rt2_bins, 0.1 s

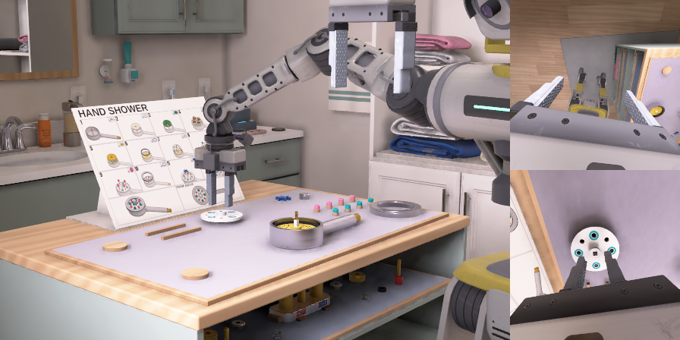R 177 -713 57, 0 1 -100, -42 91 1, 34. L 401 44 378, 0 0 -100, 0 -100 0, 110. Base. Camera 1066 803 442, -54 -83 -18, -84 54 0

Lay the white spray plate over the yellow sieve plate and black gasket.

0 127 128 127 128 128 128 175 128 128 128 128 128 128 0 128 128 128
